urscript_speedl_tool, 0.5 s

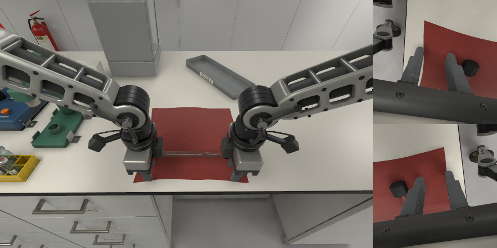R 123 396 226, 0 100 0, -1 0 -100, 31. L -97 397 228, 0 100 0, 1 0 100, 33. Base. Head 0 45. Camera 422, 0 71 71, 100 0 0

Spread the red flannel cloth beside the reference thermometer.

speedl(in_tool([-0.001, -0.006, 0.026, 0.00, 0.00, 0.00]), a=5) # right
rq_move(223) # right
speedl(in_tool([0.000, 0.007, 0.026, 0.00, 0.00, 0.00]), a=5) # left
rq_move(219) # left
set_base([0.000, 0.000, 0.000])
set_head([0.00, 0.00])
